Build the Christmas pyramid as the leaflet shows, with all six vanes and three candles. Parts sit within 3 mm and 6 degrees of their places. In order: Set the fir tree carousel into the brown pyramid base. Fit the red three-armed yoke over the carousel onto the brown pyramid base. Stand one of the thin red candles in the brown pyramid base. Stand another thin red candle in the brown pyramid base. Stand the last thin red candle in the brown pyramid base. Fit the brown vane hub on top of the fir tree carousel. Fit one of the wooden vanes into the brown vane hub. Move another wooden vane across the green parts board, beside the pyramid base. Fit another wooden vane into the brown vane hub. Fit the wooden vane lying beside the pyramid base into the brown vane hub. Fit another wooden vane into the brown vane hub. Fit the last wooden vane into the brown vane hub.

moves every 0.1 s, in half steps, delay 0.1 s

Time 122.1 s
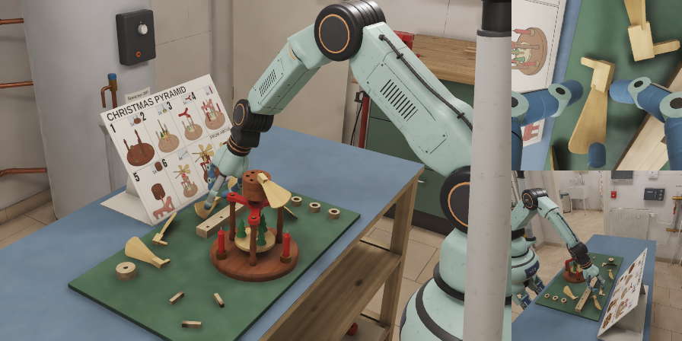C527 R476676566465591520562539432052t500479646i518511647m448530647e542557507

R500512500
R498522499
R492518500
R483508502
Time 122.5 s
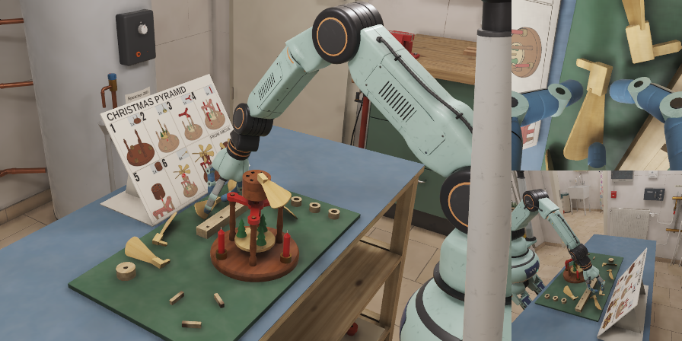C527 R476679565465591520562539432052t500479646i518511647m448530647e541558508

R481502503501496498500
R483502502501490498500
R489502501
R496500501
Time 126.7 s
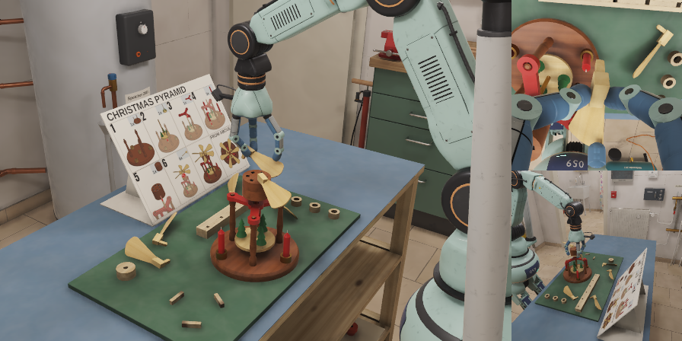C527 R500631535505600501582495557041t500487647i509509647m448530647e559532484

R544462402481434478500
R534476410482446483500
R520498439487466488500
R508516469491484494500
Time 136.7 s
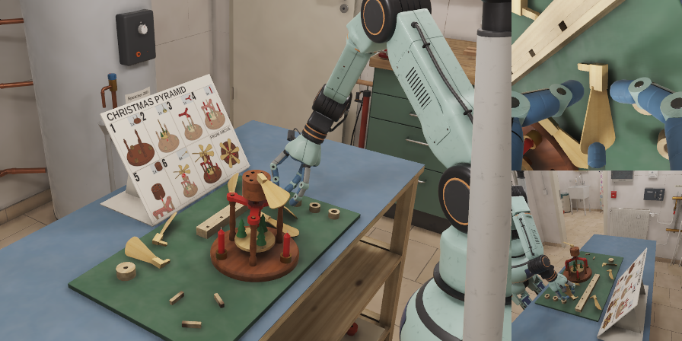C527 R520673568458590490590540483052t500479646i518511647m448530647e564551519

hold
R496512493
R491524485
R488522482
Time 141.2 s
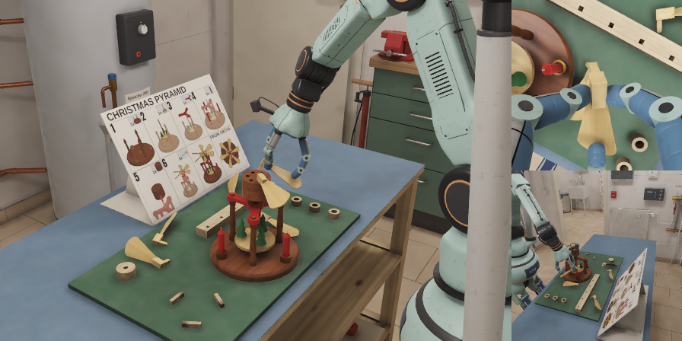C527 R510644548465594497549521585042t500487647i511509647m448530647e568531491

R482448456534420496500
R481452456534418495500
R481456454533416492500
R483458454533418492500
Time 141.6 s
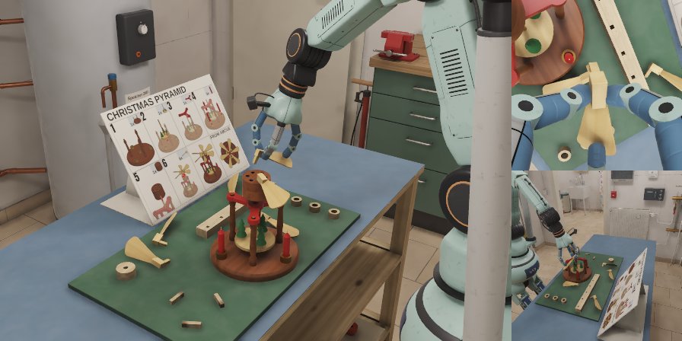C527 R506633538468595502490494599042t500487647i511509647m448530647e572526480

R482464456533418492500
R482470456532418490500
R484474457530418489500
R484476457528418489500
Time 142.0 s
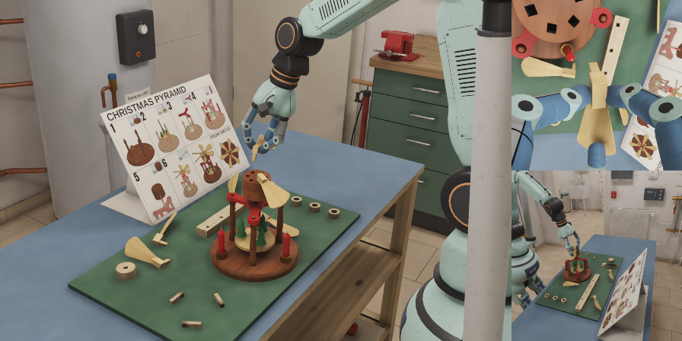C527 R502625529472596507433475570042t500487647i511509647m448530647e576523472

R485484461526426488500
R488492468521438489500
R493506478514458493500
R497518489507476496500
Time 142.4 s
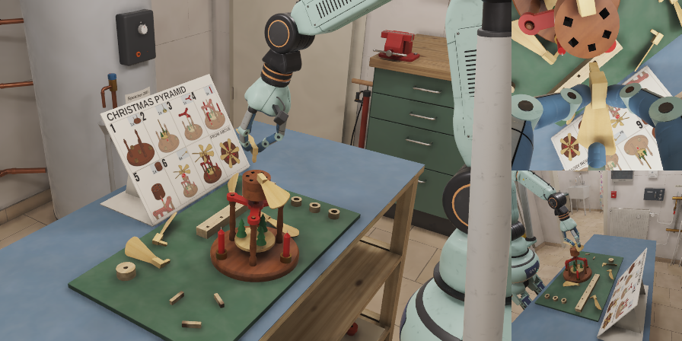C527 R499621520475596511405473519042t500487647i511509647m448530647e579522468

R499516496502490499500
hold
R500500500500500500500
hold
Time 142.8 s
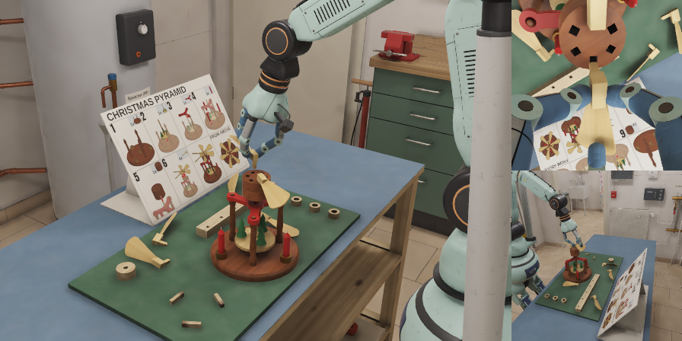C527 R498624519475596512404474507042t500487647i511509647m448530647e578522469

R498502499
R496510499501500498500
R494518500501500496500
R496522501
R498520501
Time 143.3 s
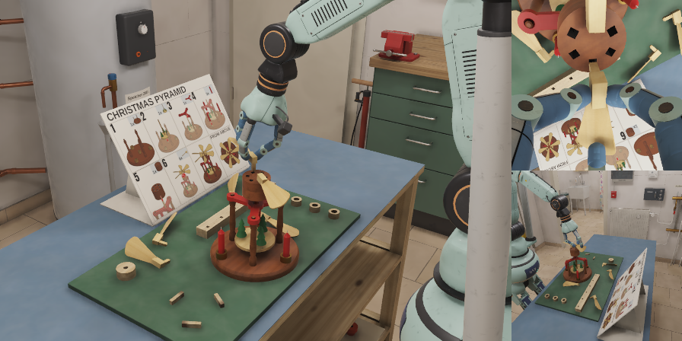C527 R497626519477597512403476506042t500487647i511509647m448530647e576522470

R500520500
R500520500
R500512500
hold
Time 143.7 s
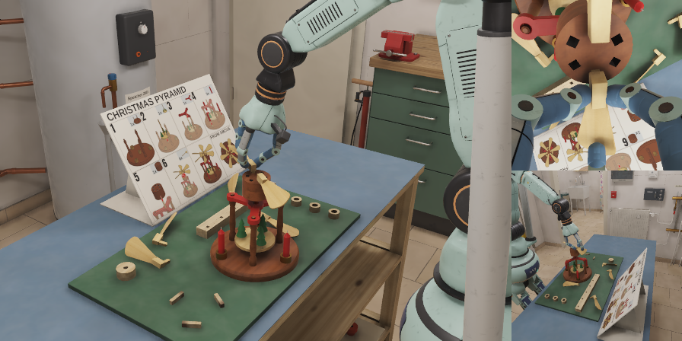C527 R497630519477597512403476506042t500487647i511509647m448530647e574523471

hold
hold
hold
Rt500496499i503502500
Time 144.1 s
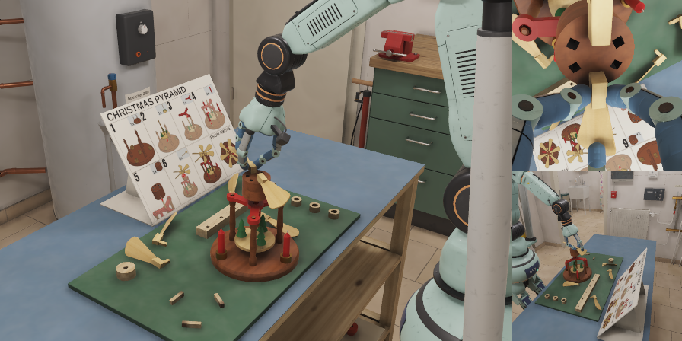C527 R497631519477597512403476506042t500487647i511509647m448530647e574523471

hold
Rt500496499
Rt500495500i503501500
Rt500495501i504501500
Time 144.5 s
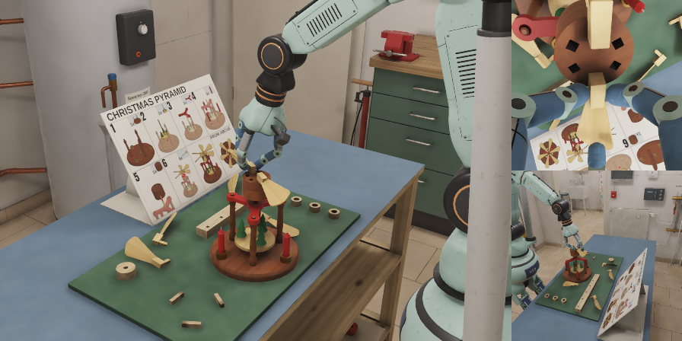C527 R497631519477597512403476506046t500484646i514510647m448530647e574523471

Rt500497501
hold
Ri501500499
hold
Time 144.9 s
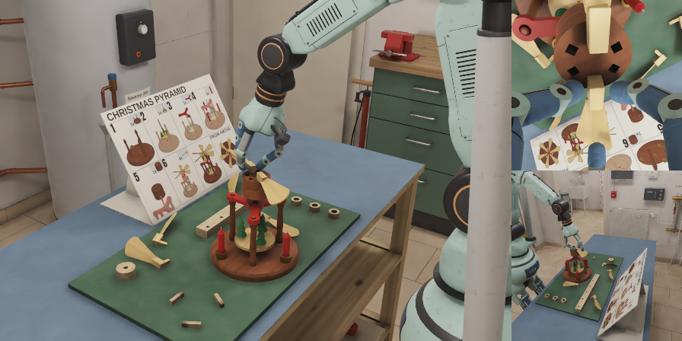C527 R497631519477597512403476506051t500479647i517511647m448530647e574523471

hold
R500486500
R501474502500504500500
R506468508493516502500
R510472517486532505500
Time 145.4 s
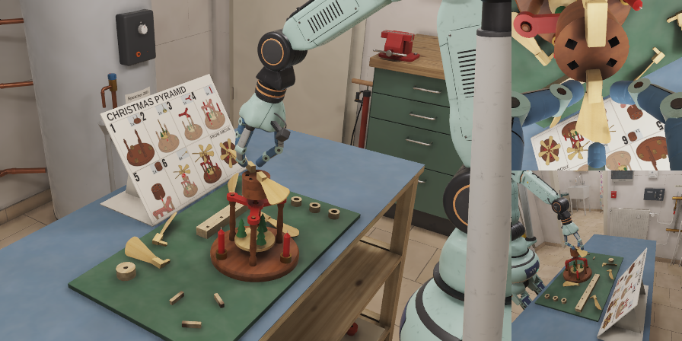C527 R497628519477597512403476508051t500479647i517511646m448530647e575523470

R517490529476556506500
R521506539467576508500
R522520541465582507500
R524526541464584503500
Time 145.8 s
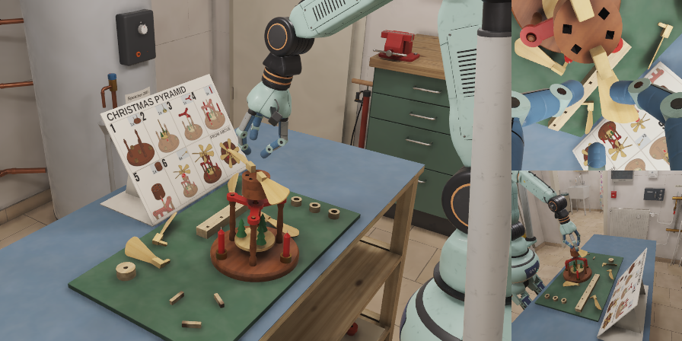C527 R501625524476597505416476548051t500479647i517511646m448530647e576523472

R523530539465584501500
R521536537465582501500
R520544534464582497500
R518550534462584494500
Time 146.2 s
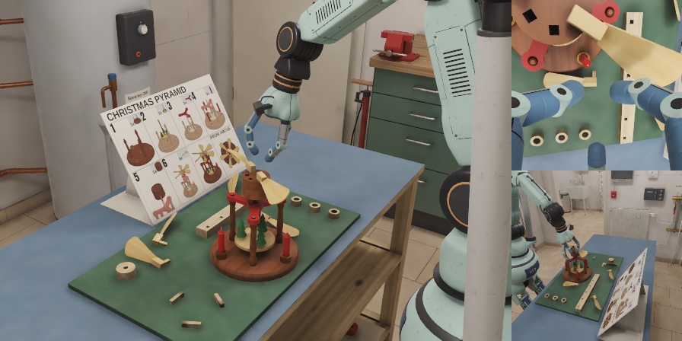C527 R506632533474596494463495593051t500479647i517511646m448530647e572526480

R515558531463582492500
R513566528461582490500
R510576525462582488500
R509584523462580486500
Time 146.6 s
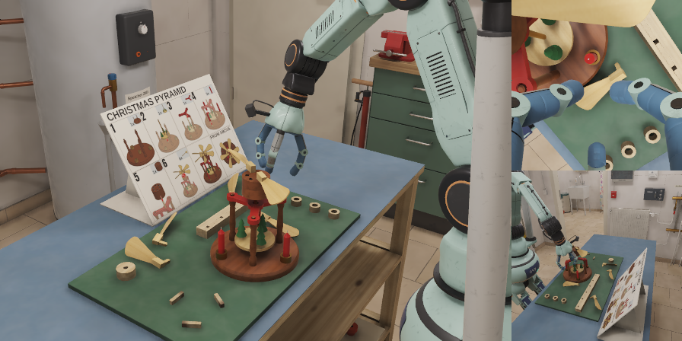C527 R509644539472595483525524594051t500479647i517511646m448530647e566532492

R506588518465574485500
R501582513469564486500
R498566506478548488500
R497550503486532490500
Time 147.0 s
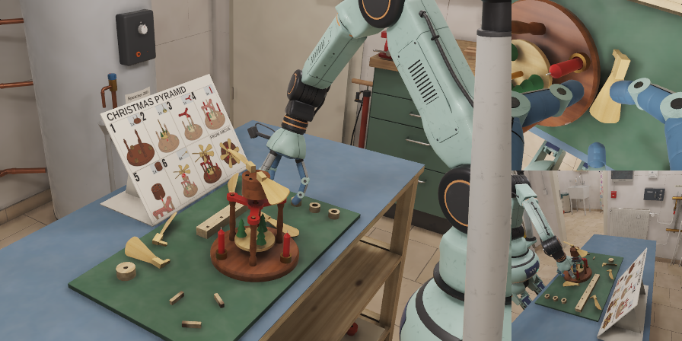C527 R511663543471592473572540557051t500479647i517511646m448530647e560543506

R498540501487526493500
R499534502489522495500
R499520502495512497500
hold
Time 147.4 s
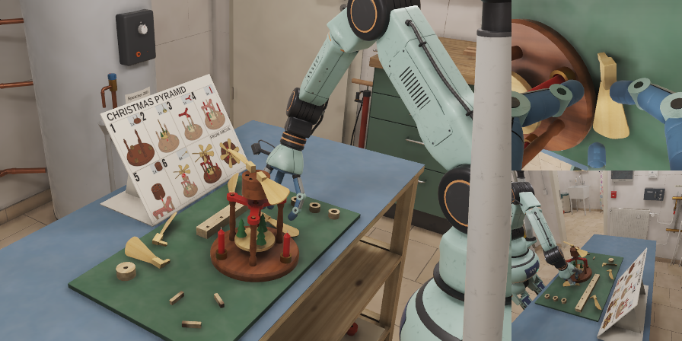C527 R510672543470591470585540535051t500479647i517511646m448530647e557549512

R499500498500500500500
R501500498
R500502500
R499512502
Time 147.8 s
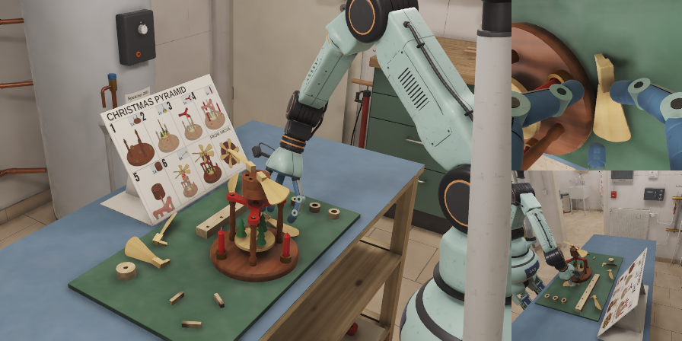C527 R510673543470591470586539534051t500479647i517511646m448530647e556550512

R498522499
R498526499
R498524499
R498514499
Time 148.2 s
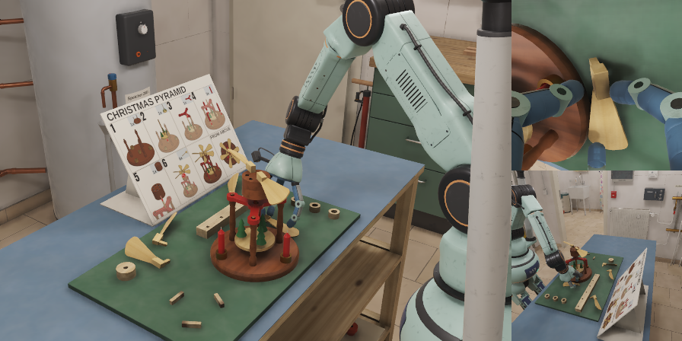C527 R510677543470591470586539534051t500479647i517511646m448530647e555552514

hold
hold
Rt500504501i497498501
hold
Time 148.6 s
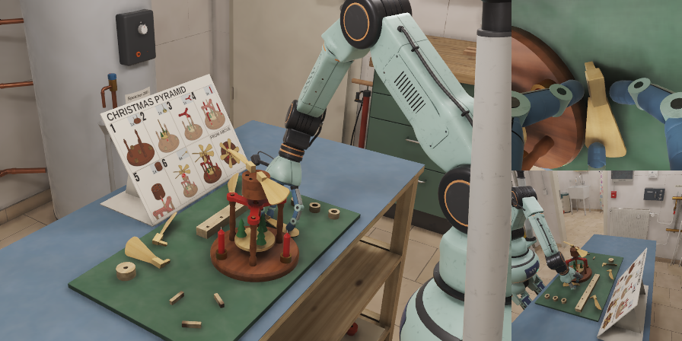C527 R510679543470591470586539534051t500479647i517511646m448530647e555553514

R500500500498502499500t500505500i497498500
Rt500505499i496497499
R500500500500500500500t500503499i495497499
Ri496497499
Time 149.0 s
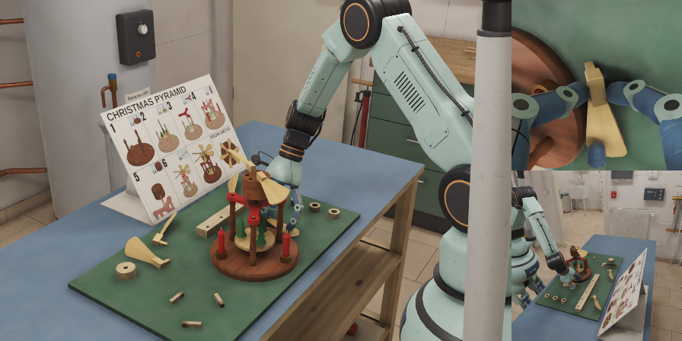C527 R510679543470590469586539533045t500485647i514509647m448530647e555553515

R500500500t500503499i496496498
Rt500504499i496495498
Rt500505499
Rt500505499
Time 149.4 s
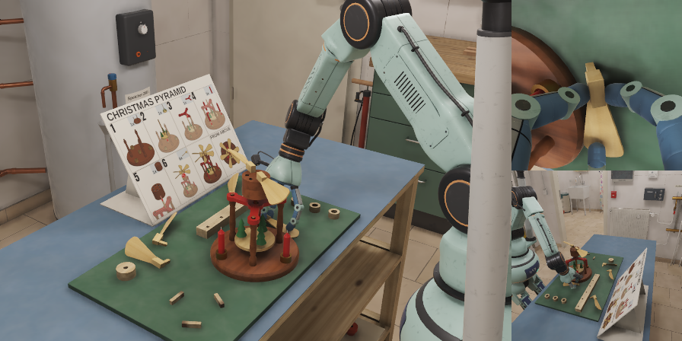C527 R510679543470590470586539533043t500486647i512508647m448530647e555553515

Rt500505498i496496498
hold
hold
R500498500
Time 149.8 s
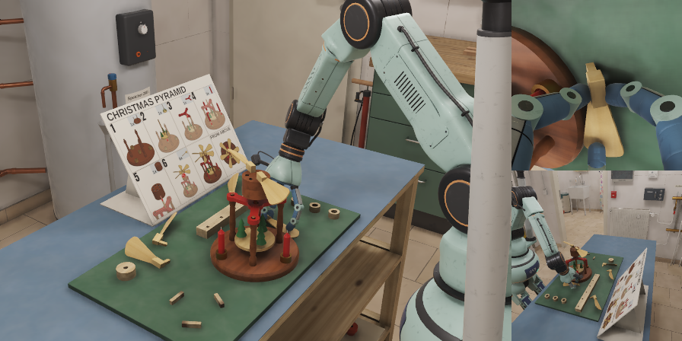C527 R510679543470590470586539533043t500487647i512508647m448530647e555553514

R500492500
R500486500
R502482501
R502474501
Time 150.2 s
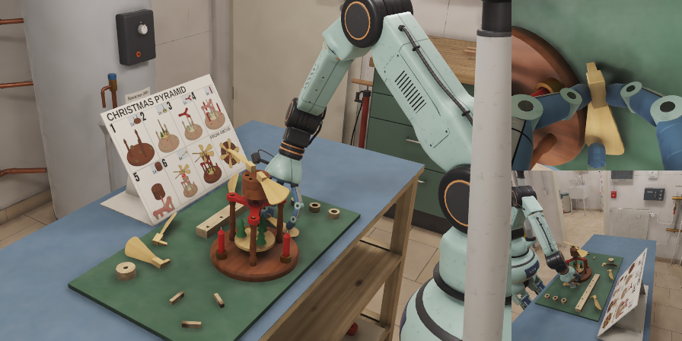C527 R510677543470591470586539533042t500487647i512509647m448530647e555552514

R500468500
R498480499
hold
R500500500
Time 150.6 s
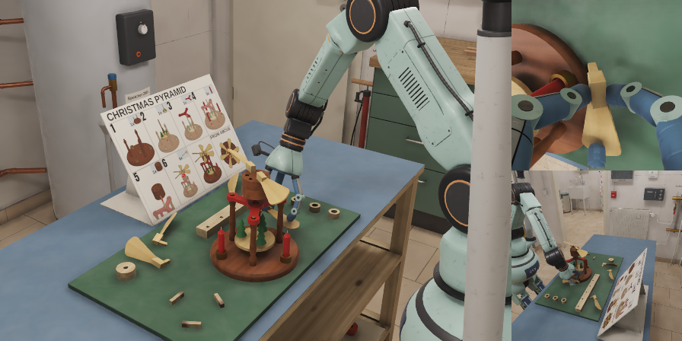C527 R510672543470590470586539533042t500487647i512509647m448530647e557549512

hold
R502496501502498501500
R504476499510486503500
R511452497520470503500
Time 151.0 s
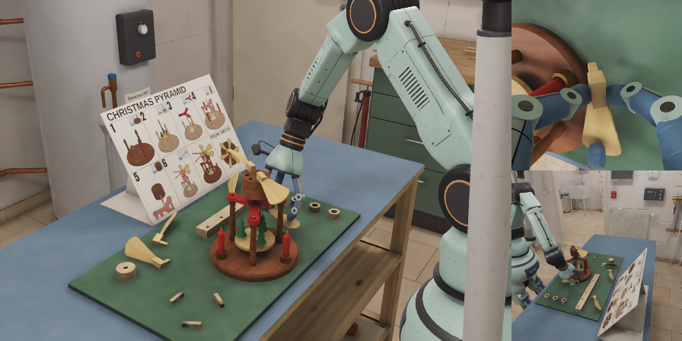C527 R510671543470591470585539535042t500487647i512509647m448530647e557549511

R517428490532452504500
R519410484540440504500
R517400475543432501500
R512402468542428497500
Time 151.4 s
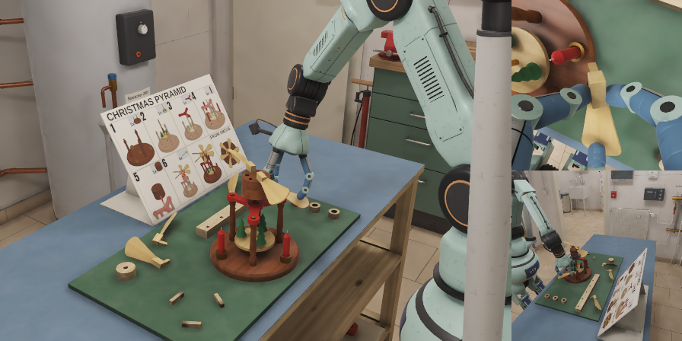C527 R514655541476596484563528573042t500487647i512509647m448530647e562537499

R506408460539428494500
R500410451538428489500
R489414439537428485500
R480422435535430484500
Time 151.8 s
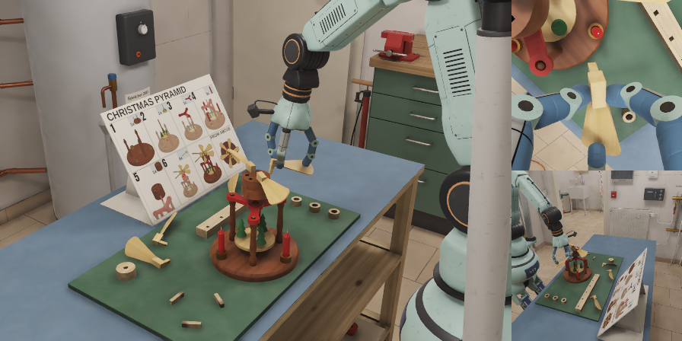C527 R514634532485599504515499599042t500487647i512509647m448530647e572525479

R471438439529438483500
R467454446523448483500
R474484464514466487500
R486508482506482493500
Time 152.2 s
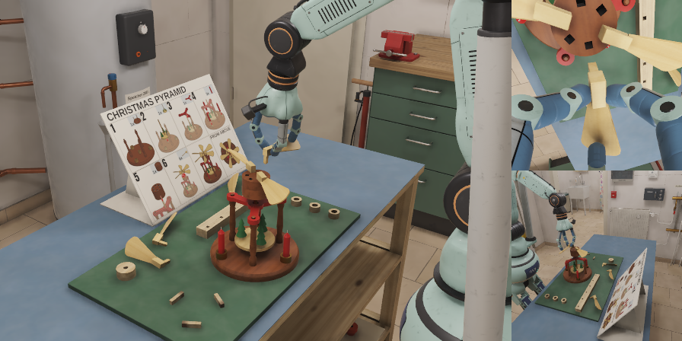C527 R508622520492598519470479593042t500487647i512509647m448530647e580521467

R493514494
hold
hold
R500500500500500500500
hold
